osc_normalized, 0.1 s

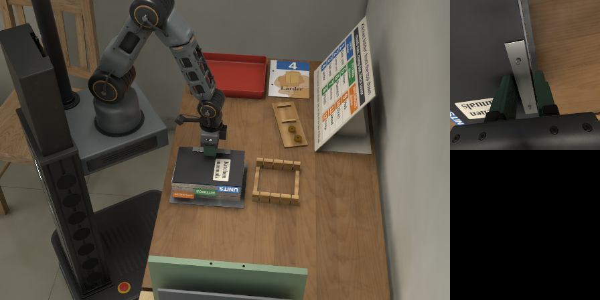R 277 -209 91, -2 1 -100, 57 82 0, 27. Base. Camera -314 -1380 1464, 33 60 -73, 88 -48 0

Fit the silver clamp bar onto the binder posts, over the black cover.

[0.000, 0.000, 0.000, 0.000, 0.000, 0.000, 0.34, 0.000, 0.000, 0.000]
